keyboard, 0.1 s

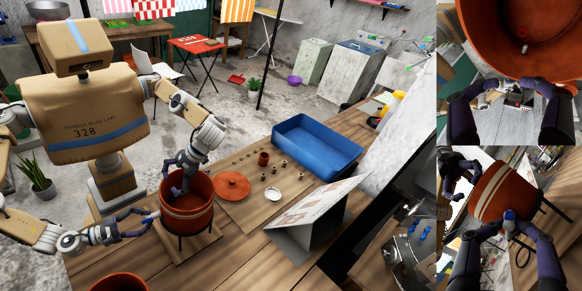R -179 727 443, 91 -6 41, 27 84 -47, 14, tips 0 -16 145, 0 15 145. L -112 610 495, -53 84 -11, 57 26 -78, 33, tips 0 25 130, 0 -25 131. Base. Camera 907, 6 65 76, 100 -9 0

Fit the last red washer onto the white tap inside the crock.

R> x14 L> f9 k4 e7 l1
